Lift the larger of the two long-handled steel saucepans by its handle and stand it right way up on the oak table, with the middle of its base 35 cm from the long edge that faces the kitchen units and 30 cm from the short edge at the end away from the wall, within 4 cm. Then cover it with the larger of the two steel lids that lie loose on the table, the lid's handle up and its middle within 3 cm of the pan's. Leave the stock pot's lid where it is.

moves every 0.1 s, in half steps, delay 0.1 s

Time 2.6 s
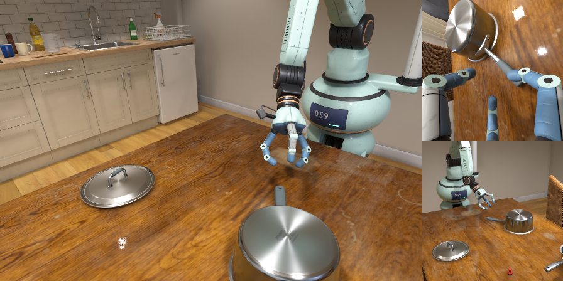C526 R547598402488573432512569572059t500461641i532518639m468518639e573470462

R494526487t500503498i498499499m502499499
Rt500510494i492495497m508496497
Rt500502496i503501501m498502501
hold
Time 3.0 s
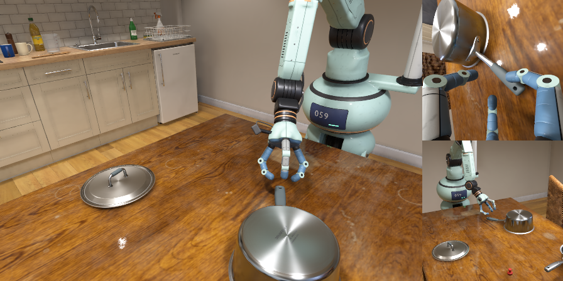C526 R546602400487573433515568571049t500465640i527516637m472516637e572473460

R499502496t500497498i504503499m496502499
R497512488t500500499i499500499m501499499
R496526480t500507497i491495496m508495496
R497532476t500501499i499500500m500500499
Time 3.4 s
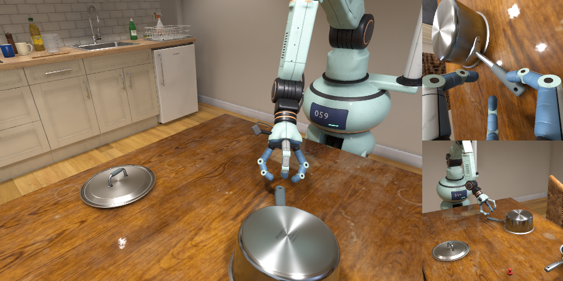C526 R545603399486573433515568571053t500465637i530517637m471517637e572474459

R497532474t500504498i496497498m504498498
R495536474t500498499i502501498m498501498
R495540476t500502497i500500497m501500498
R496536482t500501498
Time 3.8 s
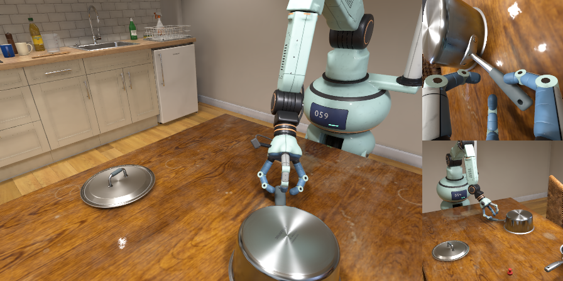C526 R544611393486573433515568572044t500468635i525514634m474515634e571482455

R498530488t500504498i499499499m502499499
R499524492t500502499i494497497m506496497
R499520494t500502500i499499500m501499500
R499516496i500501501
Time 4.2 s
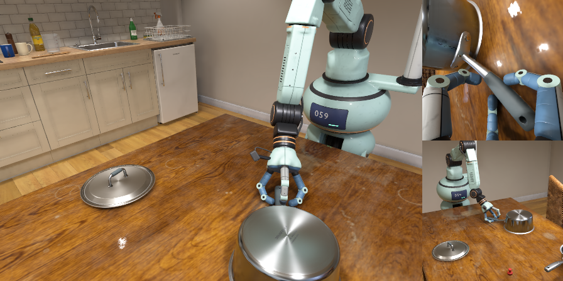C526 R544617390486573433515568571040t500471633i525513632m476513632e569488452

R499514496i501503502m499504502
R499514496i501504502m498505502
Ri501505503m498506503
Ri501506503m498507503
Rm498508503
Rt500506500i501504502m504503502
R501510496t500505498i495500499m505500499
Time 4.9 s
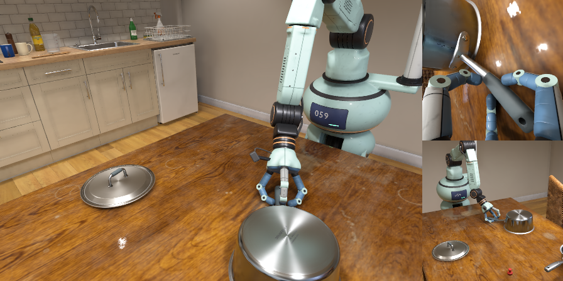C526 R544618390486573434515568572038t500472633i523512632m476511632e569489452

R499506496t500508496i489496495m511497495
Rt500510493i483493490m516494490
Rt500511493i482492488m516493489
Rt500507496
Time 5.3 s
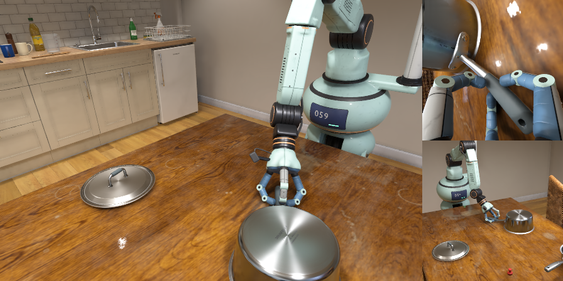C526 R544618390486574434515568572025t500481629i521509630m481508630e569489452

Rt500502500
hold
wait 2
R501494494500500500500
R499486492502500500500
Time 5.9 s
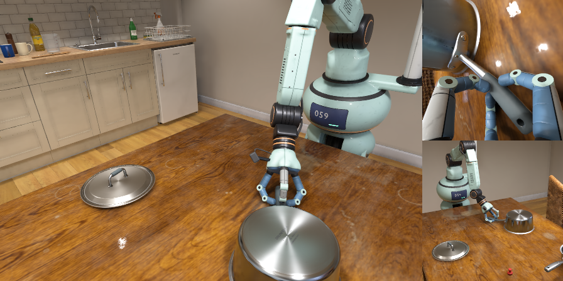C526 R544618390486573434515568572021t500487625i521507630m481506630e569489452

R499476490502500500500
R499466490504500499500m516495489
R499460490504500499500
R497456488504500499500
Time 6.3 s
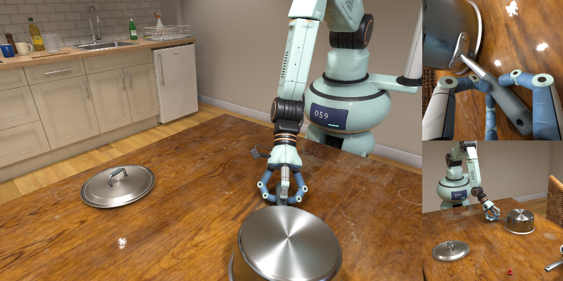C526 R544614389487575436515566574021t500487626i521508630m481507630e571486452

R497452488506500499500
R496448486506500499500
R498446484506500499500m516496490
R498448482506500497500
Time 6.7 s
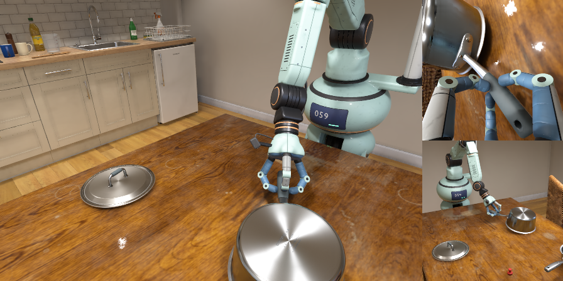C526 R543604386487578439516563576021t500487626i521507630m480506630e575478454

R497444480506500497500m516496490
R495442478506500499500
R495442478506500499500
R495446476506500499500
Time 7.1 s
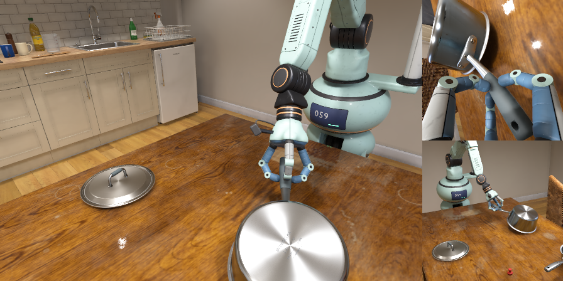C526 R542593382488581442517559579021t500487626i521507630m480506630e579471457

R495446476506500499500
R495448476506500499500i483495490
R497446474506500499500
R495444474506500499500
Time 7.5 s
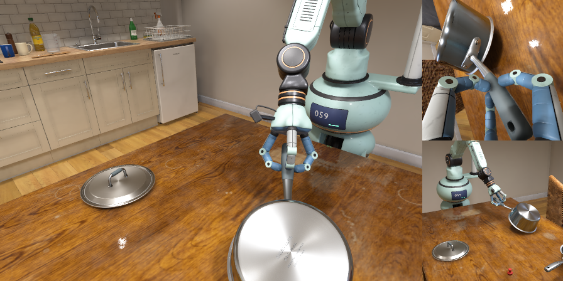C526 R541581376489584446517555582020t500487626i520507630m480506630e583465458

R493442473508500499500
R494438470508500499500
R494432469510500499500i484495489
R492428471512500497500
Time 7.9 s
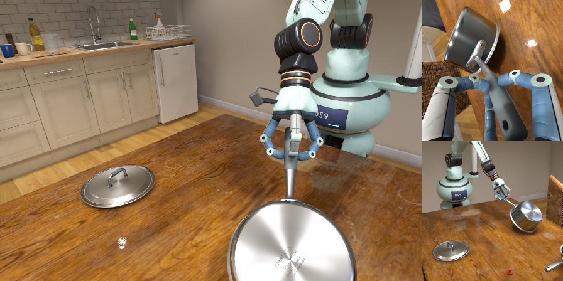C526 R540569369490587451517550585020t500487626i520507631m480504630e586463459

R492428471512502498500i484495489
R495432474512502498500
R495440478512500498500
R496442482512500498500
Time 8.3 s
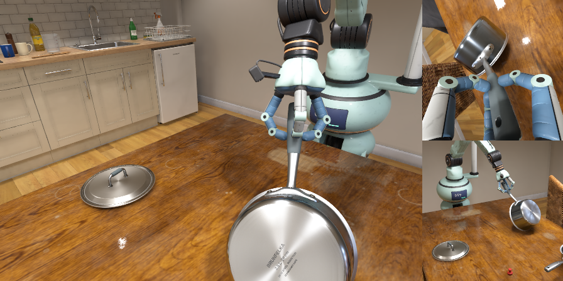C526 R538557364491591459519542589020t500487626i519508631m481502630e587464457

R498448488512500498500m516500490
R499454492512500497500
R499460494510500497500
R499464496508500499500
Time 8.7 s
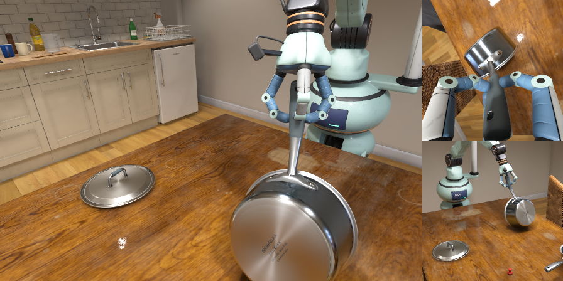C526 R538547361493594468520533592020t500487627i519510631m481501629e587467454

R502464498508500499500t500501499i485491488
R502462502506500499500
R504460514506498499500t500503497
R505456526510498499500t500506494m516498490
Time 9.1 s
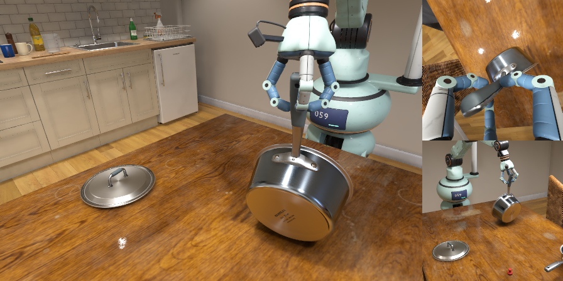C526 R538542361494596474520527594024t500483631i520511632m480504630e586470452

R507458539514500496500t500508492i484491488m515497490
R510458551518500496500
R510462545516500498500t500505495
R508470535512500498500t500502497i483492487m515497490
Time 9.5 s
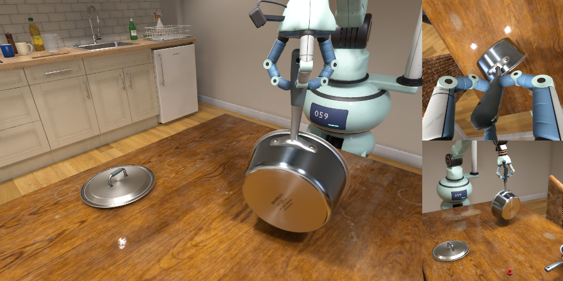C526 R539534370497599484520516597021t500487626i520509632m481503630e587467454

R504484520t500501499
Ri482494487m514498491
R502490504
Rt500504496
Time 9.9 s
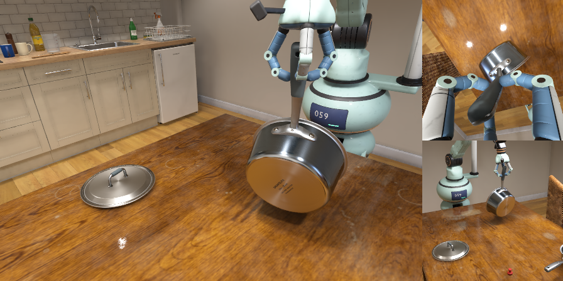C526 R540533373497599488520512597022t500484629i520510632m480503630e588465455

R501490504t500505495i484492488m514497491
R492492517500496500500
R484492536500492500500
R476492566502484500500m515498491
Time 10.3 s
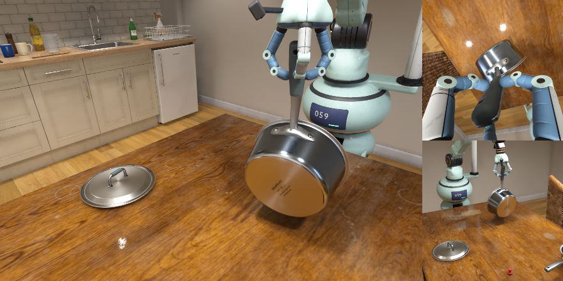C526 R539533376498599488518512598021t500486627i519510632m480502630e588465456

R471490586502476502500t500502498
R463492604504468501500t500502499
R458492612504462501500i484493488
R458492616504456503500
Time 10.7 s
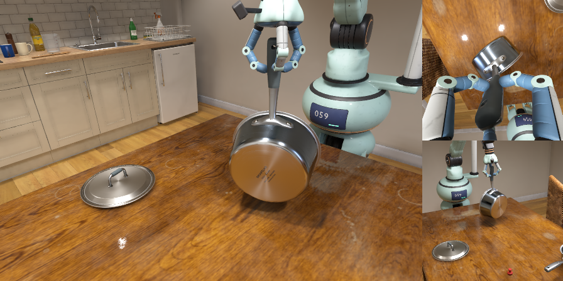C526 R532533394499599489498511599021t500485627i519510632m480501630e587456466

R458490616504454503500t500504496i485492488
R458490614506454503500t500505495
R456492614506452503500m515498490
R458496614506450501500i486491489
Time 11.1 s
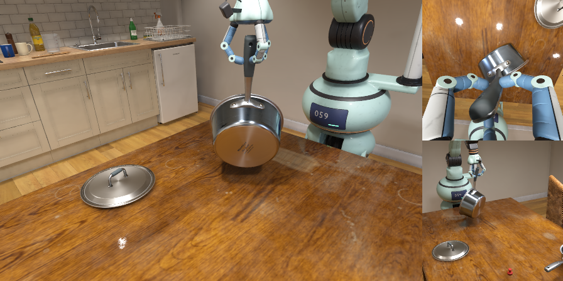C526 R523533419500600492465507593022t500485628i518510632m479501630e587449478

R458498616506450501500
R460502614504454501500t500503497
R460510614504456501500i484493488m514499491
R460516612506460501500i484494488
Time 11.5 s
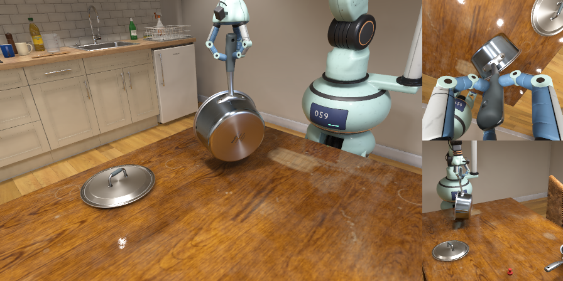C526 R514535444502600495434505575021t500486627i520508632m480501630e586446487

R460520612506462503500
R461522606504470503500
R465520603502476502500
R471514588502486502500m514498491
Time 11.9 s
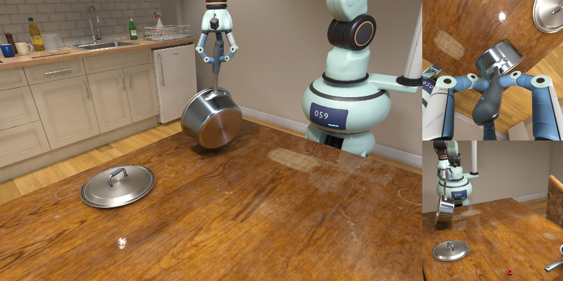C526 R505541468501600498417502556022t500485628i519510632m480501630e582446494

R479508571
R493502541
R506498515
R517496490504500503500
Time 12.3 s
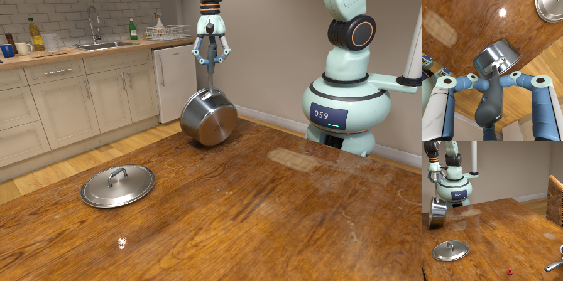C526 R502544481501600499415502553022t500485627i519510632m480501630e580446498

R528498470507500505500
R540498453509500509500
R549500441511500511500
R556504434513500510500
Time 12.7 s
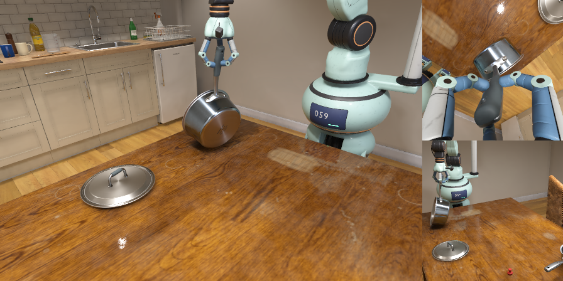C526 R508545474496600504415495553022t500485627i519510632m480501630e584444496

R560506430513500510500
R559510428516500514500m514498492
R561512428518500516500t500505496
R561516428518500516500i486492489
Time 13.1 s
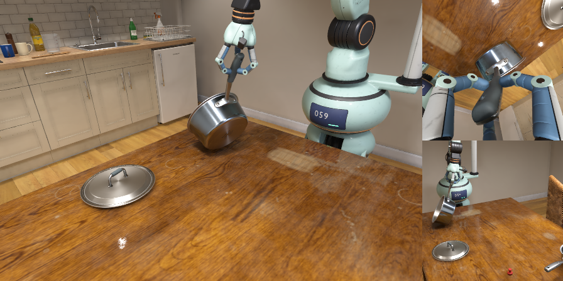C526 R520548459486598517416480551022t500485628i518510632m480500630e591442490

R559520428518500518500
R559528428520500518500
R559534428520502518500
R558540430520502518500
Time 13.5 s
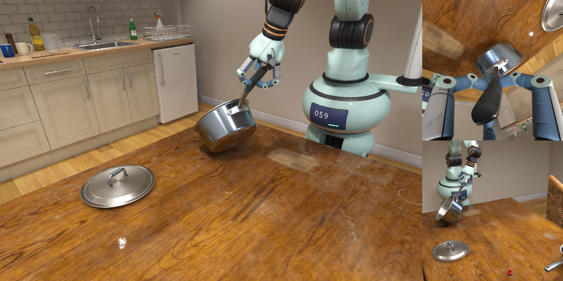C526 R532554445474591532420461546022t500485628i519509631m480500630e595445480

R556544434522500517500
R554552437523500519500
R552560437525500521500t500505495
R549566441525500521500
